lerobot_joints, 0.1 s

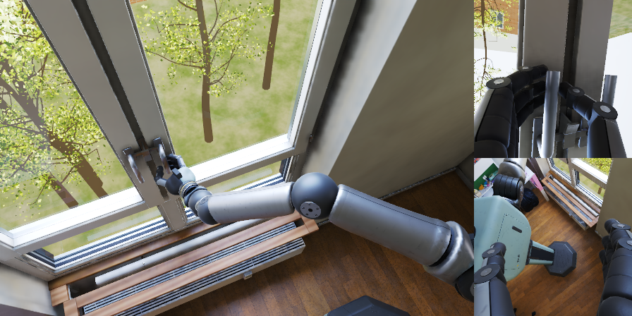R joints 150 41 -111 100 -18 78 -146, 374 -24 1576, -32 66 -68, 95 19 -26, 126, tips 0 -75 145, 23 74 147, 0 74 147, -23 74 147. L joints 151 81 97 52 36 -26 86, 152 1046 1115, 43 82 -38, -89 46 0, 13, tips 0 15 144, 23 -15 146, 0 -15 146, -23 -15 146. Torso joints 892. Camera -251 626 2097, 46 19 -87, 39 -92 0
{"right_j1.pos": 149.8, "right_j2.pos": 41.4, "right_j3.pos": -110.8, "right_j4.pos": 99.7, "right_j5.pos": -17.6, "right_j6.pos": 78.2, "right_j7.pos": -146.0, "right_grip.pos": 100, "right_thumb_x.pos": 0.0, "right_thumb_y.pos": -75.3, "right_thumb_z.pos": 145.1, "right_index_x.pos": 23.0, "right_index_y.pos": 73.6, "right_index_z.pos": 146.7, "right_middle_x.pos": 0.0, "right_middle_y.pos": 73.6, "right_middle_z.pos": 146.7, "right_ring_x.pos": -23.0, "right_ring_y.pos": 73.6, "right_ring_z.pos": 146.7, "left_j1.pos": 151.3, "left_j2.pos": 81.2, "left_j3.pos": 96.7, "left_j4.pos": 52.4, "left_j5.pos": 35.8, "left_j6.pos": -25.6, "left_j7.pos": 85.7, "left_grip.pos": 10, "left_thumb_x.pos": 0.0, "left_thumb_y.pos": 15.5, "left_thumb_z.pos": 143.9, "left_index_x.pos": 23.0, "left_index_y.pos": -15.3, "left_index_z.pos": 146.2, "left_middle_x.pos": 0.0, "left_middle_y.pos": -15.3, "left_middle_z.pos": 146.2, "left_ring_x.pos": -23.0, "left_ring_y.pos": -15.3, "left_ring_z.pos": 146.2, "t1.pos": 891.8}

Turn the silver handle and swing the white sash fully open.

{"right_j1.pos": 149.8, "right_j2.pos": 41.4, "right_j3.pos": -110.8, "right_j4.pos": 99.7, "right_j5.pos": -17.6, "right_j6.pos": 78.2, "right_j7.pos": -146.0, "right_grip.pos": 100, "right_thumb_x.pos": 0.0, "right_thumb_y.pos": -75.3, "right_thumb_z.pos": 145.1, "right_index_x.pos": 23.0, "right_index_y.pos": 73.6, "right_index_z.pos": 146.8, "right_middle_x.pos": 0.0, "right_middle_y.pos": 73.6, "right_middle_z.pos": 146.8, "right_ring_x.pos": -23.0, "right_ring_y.pos": 73.6, "right_ring_z.pos": 146.8, "left_j1.pos": 151.3, "left_j2.pos": 81.2, "left_j3.pos": 96.7, "left_j4.pos": 52.5, "left_j5.pos": 35.8, "left_j6.pos": -25.7, "left_j7.pos": 85.7, "left_grip.pos": 7, "left_thumb_x.pos": 0.0, "left_thumb_y.pos": 13.5, "left_thumb_z.pos": 143.9, "left_index_x.pos": 23.0, "left_index_y.pos": -14.3, "left_index_z.pos": 146.2, "left_middle_x.pos": 0.0, "left_middle_y.pos": -14.3, "left_middle_z.pos": 146.2, "left_ring_x.pos": -23.0, "left_ring_y.pos": -14.3, "left_ring_z.pos": 146.2, "t1.pos": 891.8}
